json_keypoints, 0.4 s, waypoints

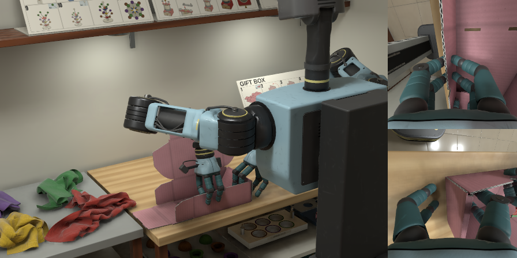R 411 -41 34, 1 44 -90, 2 90 44, 56, tips 19 -36 131, 19 36 131, -19 36 131, -19 -36 131. L 389 108 50, -24 1 -97, 97 -7 -24, 0, tips 19 3 128, 19 -9 131, -19 -7 131, -19 5 129. Base. Camera -971 953 827, 82 -47 -32, -51 -86 -3
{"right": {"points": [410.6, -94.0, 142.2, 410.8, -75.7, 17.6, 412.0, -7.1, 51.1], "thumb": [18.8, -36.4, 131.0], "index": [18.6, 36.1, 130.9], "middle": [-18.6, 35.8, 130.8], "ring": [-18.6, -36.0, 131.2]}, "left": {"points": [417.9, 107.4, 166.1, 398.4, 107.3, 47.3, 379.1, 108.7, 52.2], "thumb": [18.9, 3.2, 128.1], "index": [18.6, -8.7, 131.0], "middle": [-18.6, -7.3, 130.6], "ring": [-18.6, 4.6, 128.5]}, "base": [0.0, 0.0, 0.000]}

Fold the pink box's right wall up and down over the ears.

{"right": {"points": [411.9, -96.5, 142.2, 411.9, -75.9, 18.7, 413.1, -11.8, 50.0], "thumb": [18.8, -30.5, 131.0], "index": [18.6, 35.8, 131.0], "middle": [-18.6, 35.4, 130.9], "ring": [-18.6, -31.2, 131.2]}, "left": {"points": [417.3, 106.1, 158.2, 398.0, 107.2, 39.4, 378.7, 108.7, 44.2], "thumb": [18.7, -17.2, 114.8], "index": [18.6, 29.5, 102.2], "middle": [-18.6, 29.4, 102.4], "ring": [-18.6, -28.6, 102.7]}}
